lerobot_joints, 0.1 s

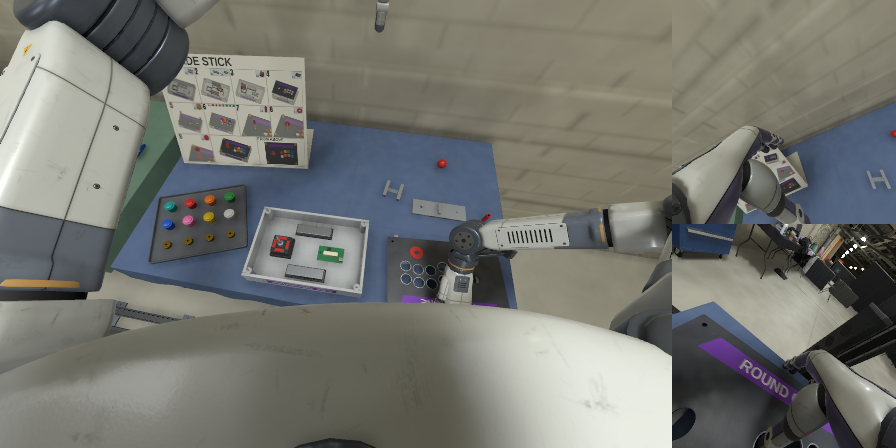R joints 66 60 -124 105 96 -64 -132, 231 -323 21, -2 1 -100, -99 16 2, 96, tips 15 -9 124, 23 103 125, 6 103 125, -10 40 66, -21 39 59. L joints 102 -2 -70 66 58 -97 62, 620 -93 542, 0 0 -100, -100 0 0, 96, tips 15 12 123, 21 -106 124, 4 -106 125, -13 -107 122, -28 -104 102. Torso joints 776. Base. Head -3 62. Camera 114 -3 729, 47 -2 -88, -5 -100 0
{"right_j1.pos": 66.2, "right_j2.pos": 60.0, "right_j3.pos": -123.9, "right_j4.pos": 105.0, "right_j5.pos": 96.1, "right_j6.pos": -63.6, "right_j7.pos": -132.3, "right_grip.pos": 100, "right_thumb_x.pos": 15.1, "right_thumb_y.pos": -9.0, "right_thumb_z.pos": 124.0, "right_index_x.pos": 23.4, "right_index_y.pos": 102.6, "right_index_z.pos": 125.4, "right_middle_x.pos": 6.3, "right_middle_y.pos": 102.7, "right_middle_z.pos": 125.4, "right_ring_x.pos": -9.7, "right_ring_y.pos": 40.1, "right_ring_z.pos": 66.3, "right_little_x.pos": -21.1, "right_little_y.pos": 38.9, "right_little_z.pos": 59.2, "left_j1.pos": 101.9, "left_j2.pos": -2.1, "left_j3.pos": -70.0, "left_j4.pos": 66.0, "left_j5.pos": 58.5, "left_j6.pos": -97.2, "left_j7.pos": 61.7, "left_grip.pos": 100, "left_thumb_x.pos": 15.1, "left_thumb_y.pos": 12.0, "left_thumb_z.pos": 123.1, "left_index_x.pos": 21.1, "left_index_y.pos": -105.7, "left_index_z.pos": 124.2, "left_middle_x.pos": 4.0, "left_middle_y.pos": -106.2, "left_middle_z.pos": 125.3, "left_ring_x.pos": -12.5, "left_ring_y.pos": -106.9, "left_ring_z.pos": 121.5, "left_little_x.pos": -28.1, "left_little_y.pos": -104.4, "left_little_z.pos": 102.2, "t1.pos": 776.3, "forward.pos": 0.0, "left.pos": 0.0, "turn_left.pos": 0.0, "pan.pos": -2.9, "tilt.pos": 61.9}

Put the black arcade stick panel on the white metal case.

{"right_j1.pos": 66.1, "right_j2.pos": 60.0, "right_j3.pos": -123.8, "right_j4.pos": 104.9, "right_j5.pos": 96.0, "right_j6.pos": -63.5, "right_j7.pos": -132.4, "right_grip.pos": 99, "right_thumb_x.pos": 15.1, "right_thumb_y.pos": -5.5, "right_thumb_z.pos": 124.0, "right_index_x.pos": 23.4, "right_index_y.pos": 100.6, "right_index_z.pos": 125.4, "right_middle_x.pos": 6.3, "right_middle_y.pos": 99.8, "right_middle_z.pos": 125.4, "right_ring_x.pos": -9.7, "right_ring_y.pos": 40.1, "right_ring_z.pos": 66.4, "right_little_x.pos": -21.1, "right_little_y.pos": 39.0, "right_little_z.pos": 59.7, "left_j1.pos": 101.9, "left_j2.pos": -2.1, "left_j3.pos": -70.0, "left_j4.pos": 66.0, "left_j5.pos": 58.5, "left_j6.pos": -97.2, "left_j7.pos": 61.7, "left_grip.pos": 100, "left_thumb_x.pos": 15.1, "left_thumb_y.pos": 12.0, "left_thumb_z.pos": 123.1, "left_index_x.pos": 21.1, "left_index_y.pos": -105.7, "left_index_z.pos": 124.2, "left_middle_x.pos": 4.0, "left_middle_y.pos": -106.2, "left_middle_z.pos": 125.3, "left_ring_x.pos": -12.5, "left_ring_y.pos": -106.9, "left_ring_z.pos": 121.5, "left_little_x.pos": -28.1, "left_little_y.pos": -104.4, "left_little_z.pos": 102.2, "t1.pos": 776.4, "forward.pos": -0.1, "left.pos": -0.1, "turn_left.pos": 0.0, "pan.pos": -2.9, "tilt.pos": 61.9}
